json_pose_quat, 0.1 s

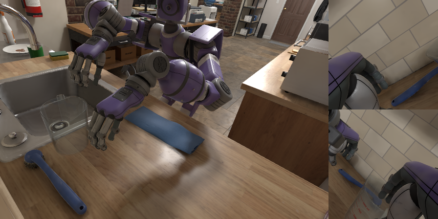R 631 113 185, 27 11 -96, 89 34 30, 37, tips 15 21 124, 21 72 126, 4 73 125, -12 73 122. L 716 297 132, 33 4 -94, -94 -11 -33, 36, tips 15 -22 124, 21 -72 125, 4 -73 126, -12 -73 121. Camera 912 606 472, -67 -48 -56, -64 76 11
{"right": {"position": [0.631, 0.113, 0.185], "rotation": [0.083, 0.560, 0.815, 0.124], "gripper": 0.037, "thumb": [0.015, 0.021, 0.124], "index": [0.021, 0.072, 0.126], "middle": [0.004, 0.073, 0.125], "ring": [-0.012, 0.073, 0.122]}, "left": {"position": [0.716, 0.297, 0.132], "rotation": [0.128, -0.738, 0.653, -0.111], "gripper": 0.036, "thumb": [0.015, -0.022, 0.124], "index": [0.021, -0.072, 0.125], "middle": [0.004, -0.073, 0.126], "ring": [-0.012, -0.073, 0.121]}}

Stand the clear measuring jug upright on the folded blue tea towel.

{"right": {"position": [0.666, 0.111, 0.182], "rotation": [0.096, 0.536, 0.825, 0.148], "thumb": [0.015, 0.021, 0.125]}, "left": {"position": [0.741, 0.284, 0.127], "rotation": [0.139, -0.737, 0.650, -0.120], "thumb": [0.015, -0.022, 0.125]}}
